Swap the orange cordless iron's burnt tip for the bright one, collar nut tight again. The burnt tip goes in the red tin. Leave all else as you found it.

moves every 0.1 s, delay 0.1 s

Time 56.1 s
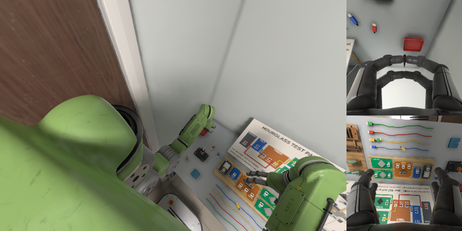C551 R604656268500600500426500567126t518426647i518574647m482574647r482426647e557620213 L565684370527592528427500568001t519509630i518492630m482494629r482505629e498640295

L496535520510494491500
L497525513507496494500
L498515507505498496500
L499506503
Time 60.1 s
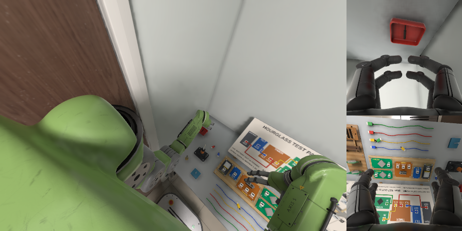C551 R604654268500600500426500567126t518426647i518574647m482574647r482426647e557617213 L568691383534585541423500563013t519515630i518486630m482487630r482514630e498644298

L495453463487505511500
L493456458486505512500e513488506
L491460454486506512500e513488504
L489470449488506511500
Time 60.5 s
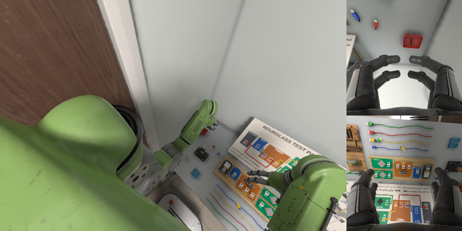C551 R604654268500600500426500567126t518426647i518574647m482574647r482426647e557617213 L565673367522595524427500569016t519516631i518484630m482484631r482516631e501640298

L486481443490505510500
L483493439491505509500
L482501439492505507500
L481505439493504507500
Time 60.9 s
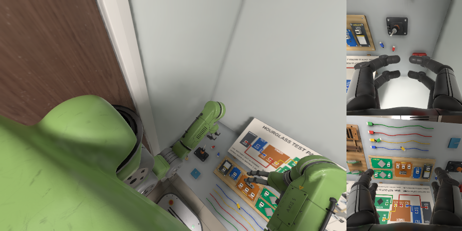C551 R604654268500600500426500567126t518426647i518574647m482574647r482426647e557618213 L558667343511599510433500574016t519516631i518484630m482484631r482516631e500639292

L481507439494504507500
L481512440495504506500
L482521444495504506500
L484535454496503504500
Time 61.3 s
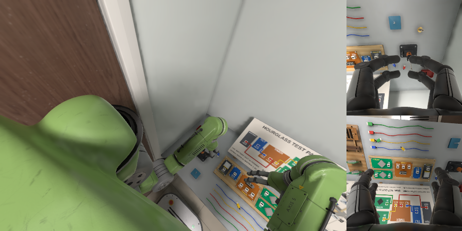C551 R604654268500600500426500567126t518426647i518574647m482574647r482426647e557618213 L551671318504600503437500578016t519516631i518484630m482484631r482516631e490639280

L487547465497501503500
L490549475
L492545483
L495537490
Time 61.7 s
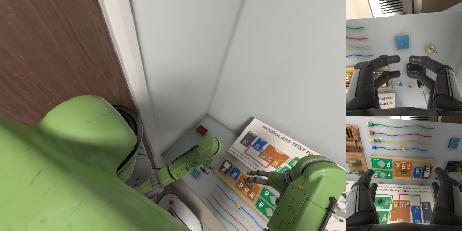C551 R604654268500600500426500567126t518426647i518574647m482574647r482426647e557618214 L546690304500600501438499579016t519516631i518484630m482484631r482516631e480648273

L497529495
L498522498
L499515499
L499508499
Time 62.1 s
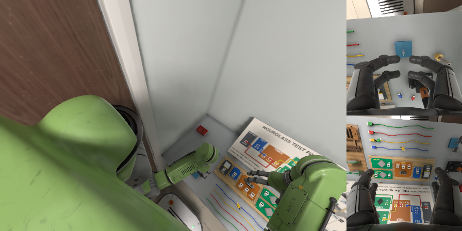C551 R604654268500600500426500567126t518426647i518574647m482574647r482426647e557618214 L545702302499600500438500579016t519516631i518484630m482484631r482516631e476651271

hold
hold
hold
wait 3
L500503500
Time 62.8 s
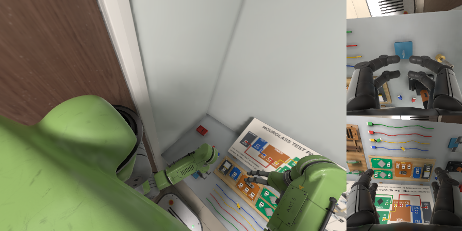C551 R604654268500600500426500567126t518426647i518574647m482574647r482426647e557618214 L545703302500600500438500579016t519516631i518484630m482484631r482516631e476652270

L501508499
L501513499
L501515499
L500513500
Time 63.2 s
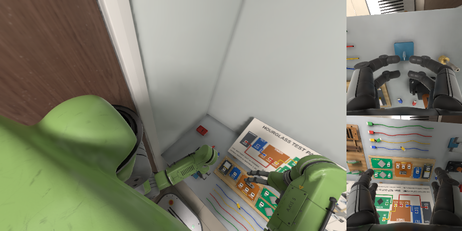C551 R604654268500600500426500567126t518426647i518574647m482574647r482426647e557618214 L545707302499600500438500579016t519516631i518484630m482484631r482516631e476652270

L499510499
L499507499
L499505500
L499503500
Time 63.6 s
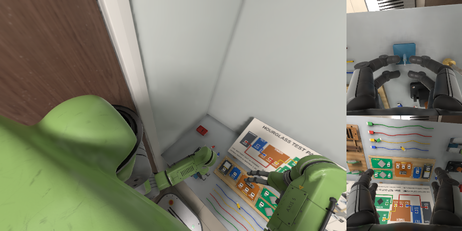C551 R604654268500600500426500567126t518426647i518574647m482574647r482426647e557618213 L545711302500600500438500579016t519516631i518484630m482484631r482516631e476652270

hold
hold
Lt500497500i500502500m500503500r500497500
Lt500494500i500505500m500505500r500495500
Lm500505500r500495500
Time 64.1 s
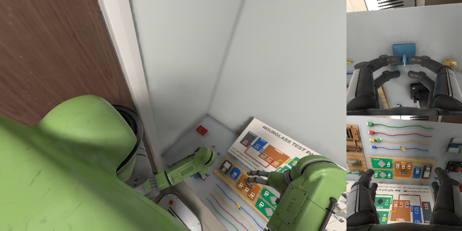C551 R604654268500600500426500567126t518426647i518574647m482574647r482426647e557618213 L545712302500600500438500579015t519516631i518484630m482485631r482515631e475652270

Lt500496500i500505500m500505500r500495500
Lt500497500i500505500m500505500r500495500
Lt500497500i500505500m500505500r500495500
Lt500501500i500499500m500505500r500495500
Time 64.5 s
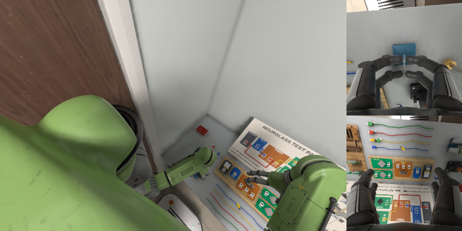C551 R604654268500600500426500567126t518426647i518574647m482574647r482426647e557618213 L545712302500600500438500579004t519510631i518490631m482491631r482509631e475652270

Lt500498498i500504497m500503497r500497497
Lt500495496i500509494m500507494r500493494
Lt500492495i500513493m500511492r500490492
Li500511494m500510494
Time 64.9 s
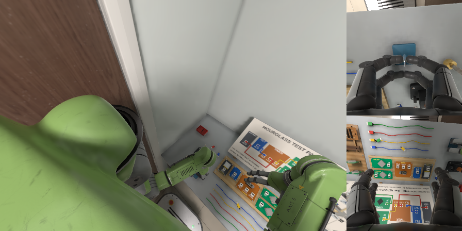C551 R604654268500600500426500567126t518426647i518574647m482574647r482426647e557618214 L545712302500600500438500579002t519510630i518491630m482494630r482506629e475652270

Li500512494m500511494r500490494
Lt500493496
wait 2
L499495500
L499490499
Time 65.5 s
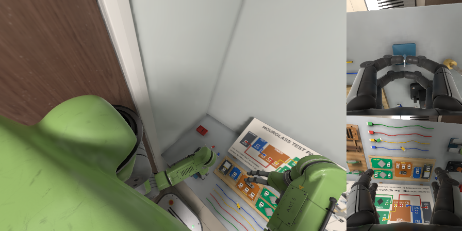C551 R604654268500600500426500567126t518426647i518574647m482574647r482426647e557618214 L545712302500600500438500579001t519509630i518492630m482494629r482506629e475652270

L499486499
L499483500
L499474500
L500464502
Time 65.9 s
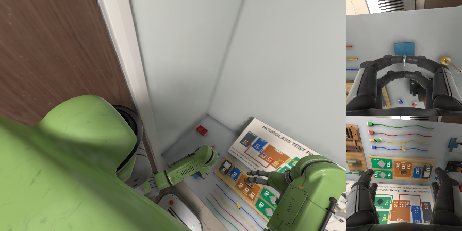C551 R604654268500600500426500567126t518426647i518574647m482574647r482426647e557618213 L545707302500600500438500579001t519509630i518492630m482495629r482506629e476652270

L503455507
L507449514
L510447521
L512450527
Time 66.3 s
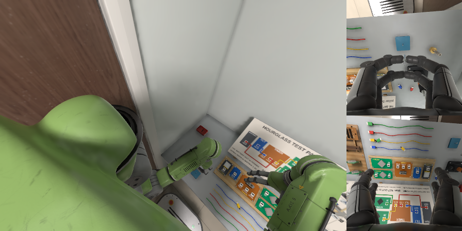C551 R604654268500600500426500567126t518426647i518574647m482574647r482426647e557618214 L547689306500600500438500579001t519509630i518492630m482495629r482506629e481649273

L515459535
L517470542
L519481545
L518491542
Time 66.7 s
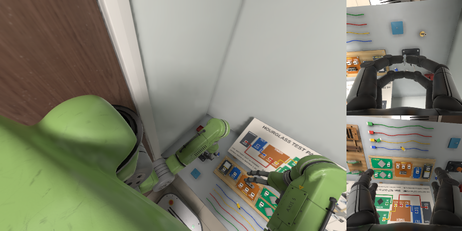C551 R604654268500600500426500567126t518426647i518574647m482574647r482426647e557618214 L552673318500600500438500579001t519509630i518492630m482495629r482506629e493637281

L514501531
L508507519
L503510509
L500510502
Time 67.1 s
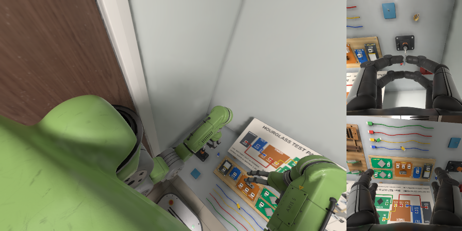C551 R604654268500600500426500567126t518426647i518574647m482574647r482426647e557618213 L559670333499600499438500579001t519509630i518492630m482495629r482506629e501634290

L499506499
hold
hold
hold
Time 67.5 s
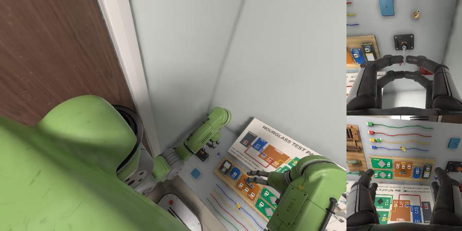C551 R604654268500600500426500567126t518426647i518574647m482574647r482426647e557618213 L559674335500600500438500579001t519509630i518492630m482495629r482506629e502637290

hold
hold
hold
L499501499
L500503499
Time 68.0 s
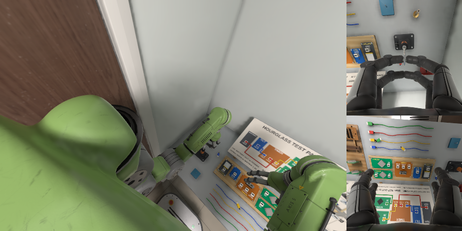C551 R604654268500600500426500567126t518426647i518574647m482574647r482426647e557618213 L559674334500600500438500579001t519509630i518492630m482495629r482506629e502637290

L500504499
L500503499e499499499
L499502499e499499499
L499502499e500500499
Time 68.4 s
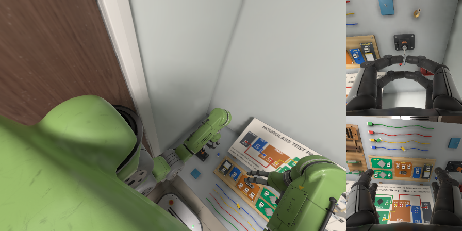C551 R604655268500600500426500567126t518426647i518574647m482574647r482426647e557618213 L560676334500600500438500579001t519509630i518492630m482495629r482506629e502638290

L499502499e500502500
L499501500e500501500
L499502500e501502500
L499503500e500501500
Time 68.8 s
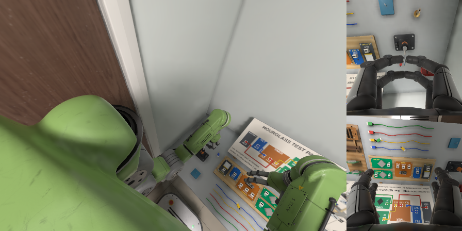C551 R604655268500600500426500567126t518426647i518574647m482574647r482426647e557618213 L560677334500600500438500579001t519509630i518492630m482495629r482506629e501638290

hold
hold
hold
hold
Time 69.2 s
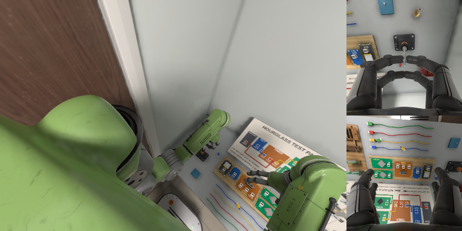C551 R604655268500600500426500567126t518426647i518574647m482574647r482426647e557618213 L560678334500600500438500579001t519509630i518492630m482495629r482506629e501638290

hold
hold
hold
L500502500
L500504500
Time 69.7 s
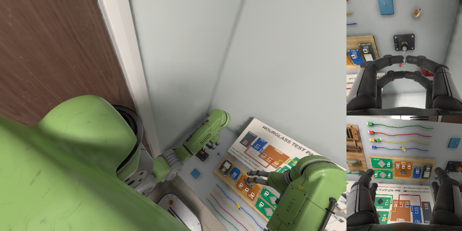C551 R604655268500600500426500567126t518426647i518574647m482574647r482426647e557618213 L560678334500600500438500579001t519509630i518492630m482495629r482506629e501638290

L500506500
L499507500500501499500i500512492r500489494
L499507500
L499506499t500495497i500509494m500508495r500492495
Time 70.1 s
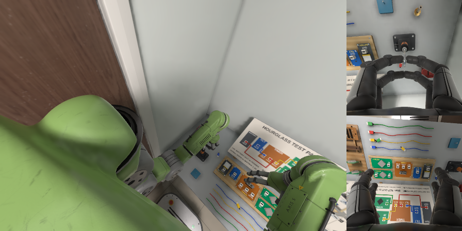C551 R604655268500600500426500567126t518426647i518574647m482574647r482426647e557618213 L560681335500600500439500579001t519509630i518492630m482494630r482506629e501639290

Lt500498499i500503498m500503498r500497498
L499501500500499500500t500501500i500499500m500499500r500501500
Lt500502500
Lt500502500i500498500m500498500r500502500
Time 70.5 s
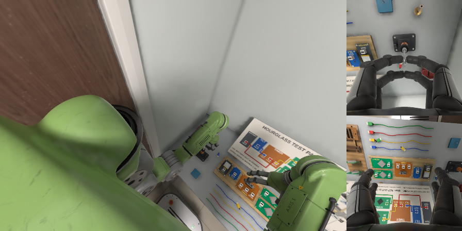C551 R604655268500600500426500567126t518426647i518574647m482574647r482426647e557618213 L560682335500600500438500579003t519510630i518491631m482493630r482507630e501640289

Lt500503500i500498500m500498500r500503500
Lt500505500i500494500m500493500r500507500
L500499499t500506500i500493500m500491500r500508500
Lr500507501
Lm500495501
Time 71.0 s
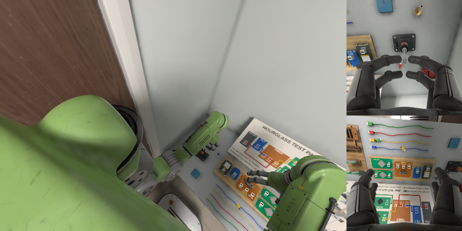C551 R604655268500600500426500567126t518426647i518574647m482574647r482426647e557618213 L560682335500600500438500579014t519515630i518486631m482488630r482513630e501640289

hold
L499498499
L499493499r500501500
L498485499
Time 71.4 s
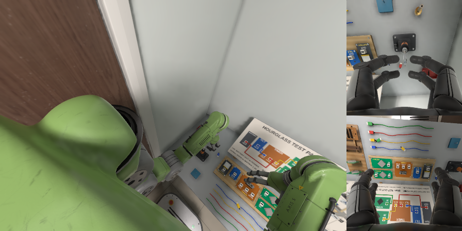C551 R604655268500600500426500567126t518426647i518574647m482574647r482426647e557618213 L560682335500600500438500579019t519518630i518483631m482483631r482517631e501640289

L498473499
L494467498500498500500
L481473496500487500500
L465488493500474500500
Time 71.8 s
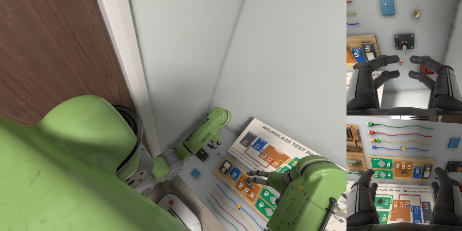C551 R604655268500600500426500567126t518426647i518574647m482574647r482426647e557618213 L559672334501600500438500578019t519518630i518483631m482483631r482517631e501636290

L452509490499464501500
L447527489499459501500
L454543491499462501500
L464552493500467501500
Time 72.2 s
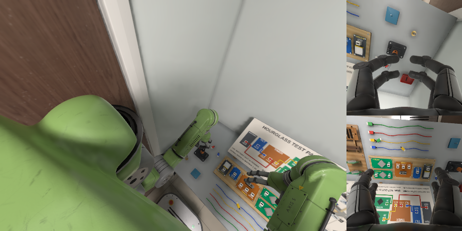C551 R604655268500600500426500567126t518426647i518574647m482574647r482426647e557618213 L544672331501600500412501548019t519518630i518483631m482483631r482517631e488640282

L475551494500474501500
L482543495500481500500
L490531497500489500500
L495520498
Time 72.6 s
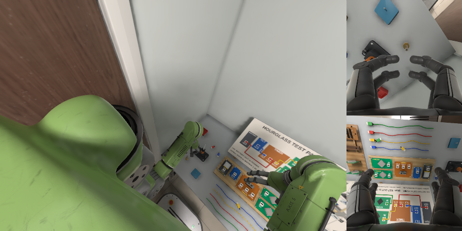C551 R604655268500600500426500567126t518426647i518574647m482574647r482426647e557618213 L530695329500600500400500503019t519518630i518483631m482483631r482517631e479651274

L498509498
hold
hold
hold
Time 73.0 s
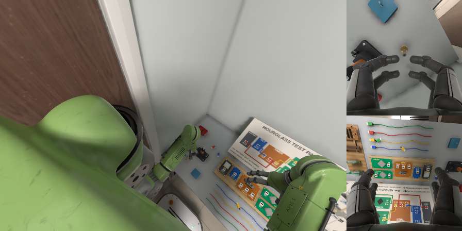C551 R604655268500600500426500567126t518426647i518574647m482574647r482426647e557618213 L529700328500600500400500499019t519518630i518483631m482483631r482517631e478652272

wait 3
L499504499
L500509499
L500514500
L500516500
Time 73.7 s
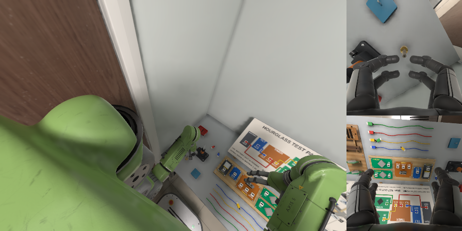C551 R604655268500600500426500567126t518426647i518574647m482574647r482426647e557618213 L529701328500600500400500499019t519518630i518483631m482483631r482517631e478652272

L499515500
L499512499
L499509499
L499506499
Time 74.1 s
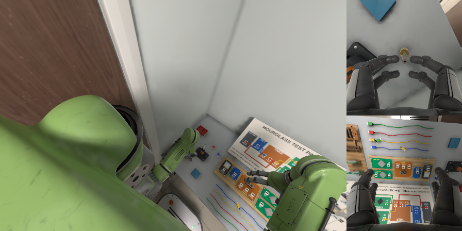C551 R604655268500600500426500567126t518426647i518574647m482574647r482426647e557618213 L529709328500600500400500499019t519518630i518483631m482483631r482517631e477653272

L499503499
hold
hold
Lt500497500i500503500m500503500r500497500
Lt500495500i500505500m500505500r500495500
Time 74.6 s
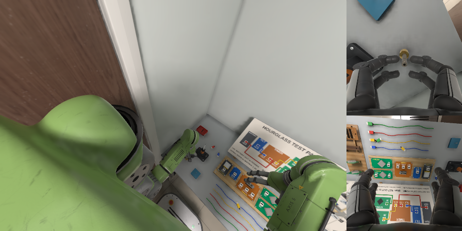C551 R604655268500600500426500567126t518426647i518574647m482574647r482426647e557618213 L529710328500600500400500499019t519518630i518483631m482483631r482517631e477653271

Lt500495500m500505500r500495500
Lt500496500i500505500m500505500r500495500
Lt500497500i500505500m500505500r500495500
Lt500497500i500505500m500505500r500495500
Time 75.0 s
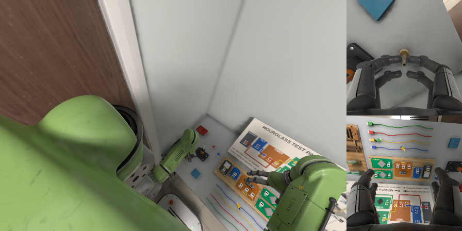C551 R604655268500600500426500567126t518426647i518574647m482574647r482426647e557618213 L529710328500600500400500499008t519512630i518488631m482489631r482512631e477653271

Lt500501500i500501500m500505500r500495500
Li500499500m500505500r500495500
Lt500499499i500504498m500502499r500498499
Lt500495497i500509495m500506495r500494495
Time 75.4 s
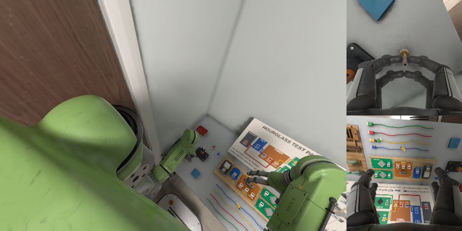C551 R604655268500600500426500567126t518426647i518574647m482574647r482426647e557618213 L529710328500600500400500499008t519513631i518489631m482493631r482507631e477653271

Lt500492495i500513492m500510492r500490492
Lt500491495i500512493m500511493r500490493
Lr500490494
Li500512494
